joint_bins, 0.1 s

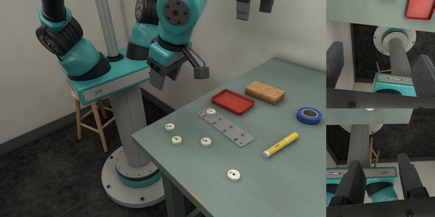R joints -24 40 99 -16 71 21, 554 -83 981, -33 -11 -94, 27 -96 1, 46. L joints -9 17 114 -24 56 24, 525 279 1062, 0 0 -100, 0 -100 0, 94. Camera 999 -349 1258, -71 40 -58, 55 83 -9

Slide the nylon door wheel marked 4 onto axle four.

126 132 127 129 130 127 126 128 128 128 128 128 128 255
